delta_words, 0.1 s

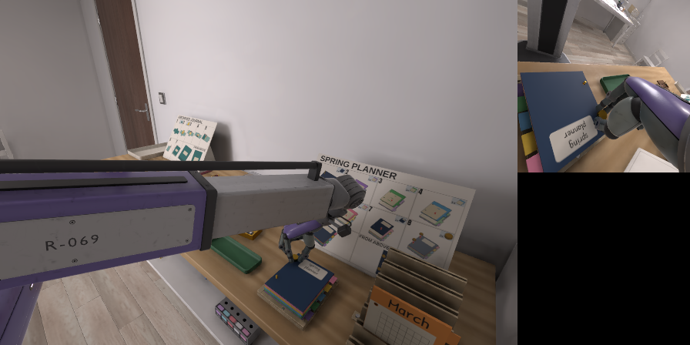R 102 462 510, 0 100 0, -99 0 12, 11, tips 15 33 122, 24 57 122, 6 61 123, -8 29 64, -17 31 56. Base. Camera 517, 0 38 92, 100 -1 0

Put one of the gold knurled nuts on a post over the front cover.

R right 0 cw 4 close 11t502514495i499496499m500490496r500500498l501500501 B500500500
